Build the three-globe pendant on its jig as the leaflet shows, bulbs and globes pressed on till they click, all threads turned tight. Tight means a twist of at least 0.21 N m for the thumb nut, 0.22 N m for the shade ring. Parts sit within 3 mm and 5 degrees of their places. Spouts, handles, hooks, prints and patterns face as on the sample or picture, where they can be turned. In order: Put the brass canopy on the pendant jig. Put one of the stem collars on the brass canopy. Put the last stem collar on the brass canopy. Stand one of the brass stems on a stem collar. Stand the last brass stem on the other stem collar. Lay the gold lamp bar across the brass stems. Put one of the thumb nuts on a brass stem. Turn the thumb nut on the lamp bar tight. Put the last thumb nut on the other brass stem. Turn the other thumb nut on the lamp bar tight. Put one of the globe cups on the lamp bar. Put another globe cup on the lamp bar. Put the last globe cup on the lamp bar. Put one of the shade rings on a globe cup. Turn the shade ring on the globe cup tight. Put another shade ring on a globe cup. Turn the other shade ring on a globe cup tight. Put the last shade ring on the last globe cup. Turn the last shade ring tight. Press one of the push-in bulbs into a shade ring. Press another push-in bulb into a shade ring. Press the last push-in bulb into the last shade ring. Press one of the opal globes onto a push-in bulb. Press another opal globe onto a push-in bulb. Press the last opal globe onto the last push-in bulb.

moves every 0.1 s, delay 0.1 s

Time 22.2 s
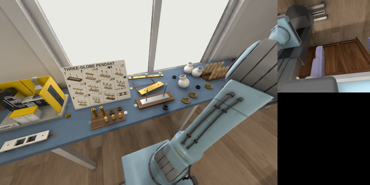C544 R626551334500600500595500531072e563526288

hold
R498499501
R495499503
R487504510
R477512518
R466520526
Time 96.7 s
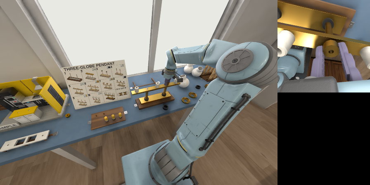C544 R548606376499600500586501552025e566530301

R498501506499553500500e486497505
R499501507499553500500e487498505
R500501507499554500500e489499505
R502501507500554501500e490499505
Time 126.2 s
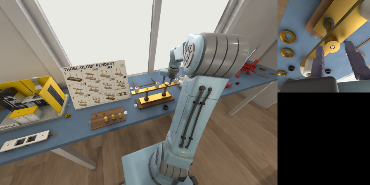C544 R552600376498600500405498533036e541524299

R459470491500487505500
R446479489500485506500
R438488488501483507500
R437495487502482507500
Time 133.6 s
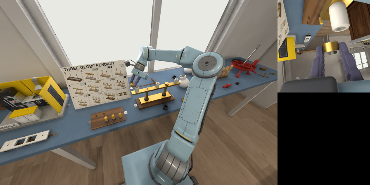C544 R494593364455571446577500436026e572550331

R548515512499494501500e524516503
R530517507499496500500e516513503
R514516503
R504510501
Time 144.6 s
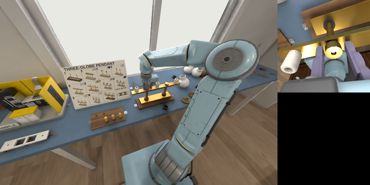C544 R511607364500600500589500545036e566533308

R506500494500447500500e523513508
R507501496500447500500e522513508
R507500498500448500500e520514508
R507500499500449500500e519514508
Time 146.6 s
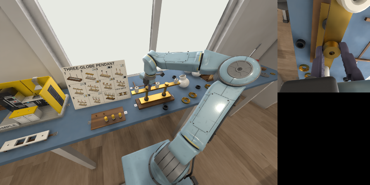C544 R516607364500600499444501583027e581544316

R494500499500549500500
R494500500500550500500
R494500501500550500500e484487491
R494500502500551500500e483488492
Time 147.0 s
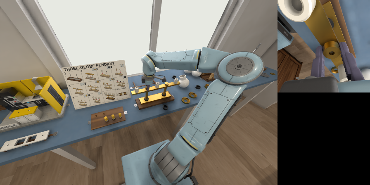C544 R514607363500600499512501599027e575539312

R494500503500553500500e481487492
R495500505500554500500e479486491
R496500506500554500500e478487491
R497500506500556500500e478488492
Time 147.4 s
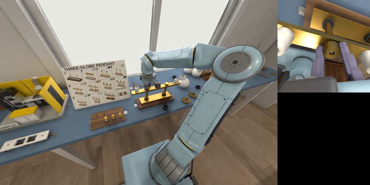C544 R512607364500600500580500561027e566533308

R498500507500558500500e478489492
R500500507500558500500e478490492
R502501507500558500500e478491493
R503501507500558500500e480492493
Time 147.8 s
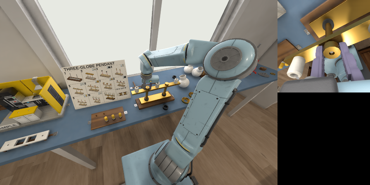C544 R511607367500600500598500479027e557529305

R504501506500559500500e482493494
R506500505500559500500e485494494
R506500504500557501500e486495494
R507500502500556500500e487496493
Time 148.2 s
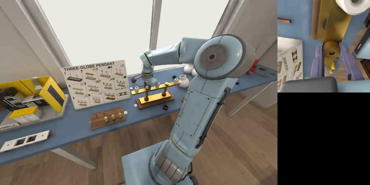C544 R513607369500600500546500411027e550526303

R507501501500556500500e488496493
R507501499500556500500e489496492
R507501498500556500500e490496492
R506501497500555500500e490496492
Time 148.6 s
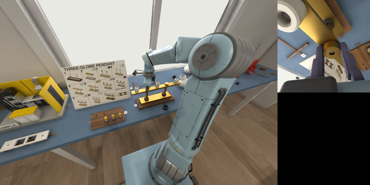C544 R516607369500600500465500406027e545525300

R505501496500554500500e490496492
R504501495500552500500e491497491
R503501495500544500500e494498493
R502501496500532500500
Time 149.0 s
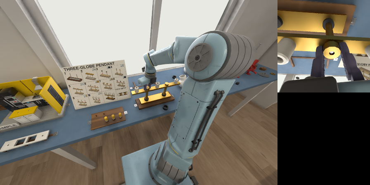C544 R518607368500600500409500459027e541523296

R501501498500517500500
R500500499500506500500
hold
hold
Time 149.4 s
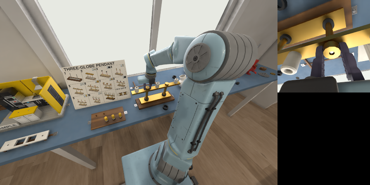C544 R518607367500600500402500481027e540523296

R500500500500500500510
R500500500500500500509
hold
R500501500
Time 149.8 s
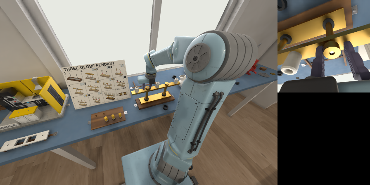C544 R518607367500600500402500481036e540523296

R500500500500498500500
R501500502500489500500
R502499504500476500500
R501500506500462500500
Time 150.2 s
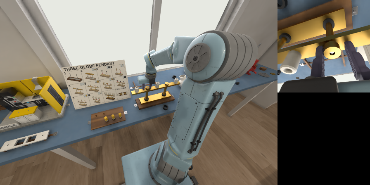C544 R518607368500600500405500469036e541523296

R497500506500451500500
R494499506500446500500e511504510
R493499505500445500500e513504510
R493500503500445500500e512504509
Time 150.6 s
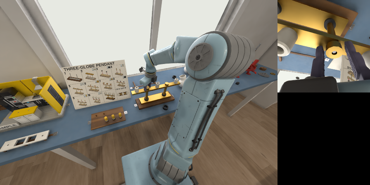C544 R517607370500600500450500413036e545525300

R491500501500443500500e511505509
R491500500500442500500e511505508
R492500498500442500500e512505507
R493500496500442500500e513504506
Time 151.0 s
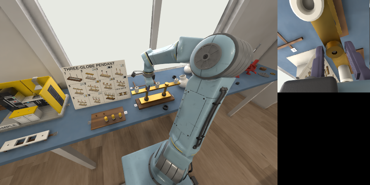C544 R513607370500600500533500406036e550527304

R494500494500442500500e515505506
R495501493500443500500e516505505
R496501492501443500500e517506505
R498500491501441500500e520507505
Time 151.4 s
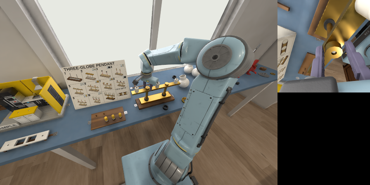C544 R511607368500600500593500464036e557529306

R500500491500442500500e521509506
R502500492500444499500e521510507
R503500493500444499500e522511507
R505500494500445500500e523512507
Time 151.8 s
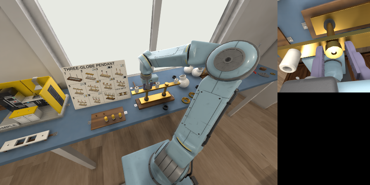C544 R511607364500600500588500548036e567534309

R506500495500447500500e523513507
R507500496500448500500e522514508
R507500497500449500500e520514508
R508501499500449500500e518514508
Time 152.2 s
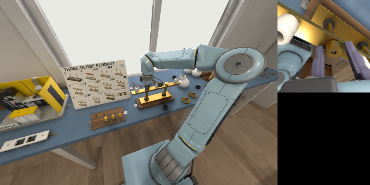C544 R514607362500600500527500596036e576539312

R507500501500449500500e517514508
R507500502500450500500e515514509
R505500503500457500500e511512508
R503500504500466500500e507509507
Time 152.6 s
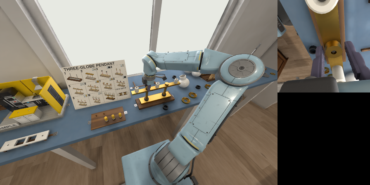C544 R517607362500600500454500589036e582545316

R500500504500480500500
R500500502500493500472
R499500501
hold
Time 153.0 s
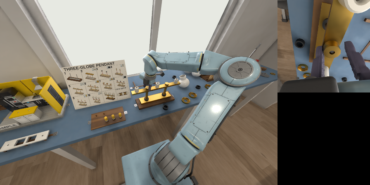C544 R517607364500600499434500575030e583546317

hold
hold
hold
hold
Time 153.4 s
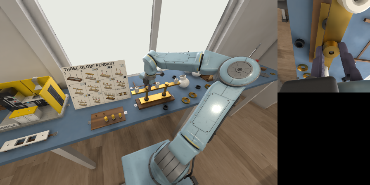C544 R517607364500600499434500575025e583546317

R499500499500510500500
R498500498500522500500
R497500498500535500500
R495500498500545500500e490490494
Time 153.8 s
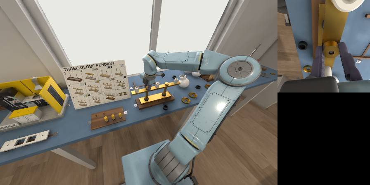C544 R516607364500600500452500588025e581544315

R494501499500549500500e488489494
R494501500500551500500e485487492
R494500501500552500500e483487491
R494501503500553500500e481487491
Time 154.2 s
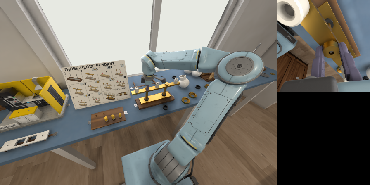C544 R514607363500600500524500597025e574539312

R495501504500553500500e480487492
R495501505500554500500e479487492
R496501506500555500500e478487492
R497501507500556500500e478488492
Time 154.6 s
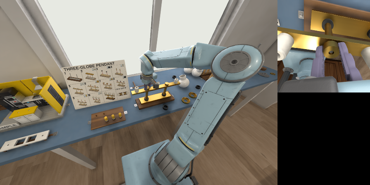C544 R512607365500600500587500549025e565533308

R499501507500557500500e478490493
R500501507500558501500e479491493
R501501507500557501500e480492494
R503501507500558501500e482493494
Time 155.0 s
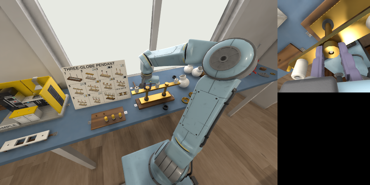C544 R512607367500600500594500466025e556529305

R504501506500558501500e484495494
R505501505500557501500e485495494
R506501504500558501500e486495494
R507501502500557500500e488496494
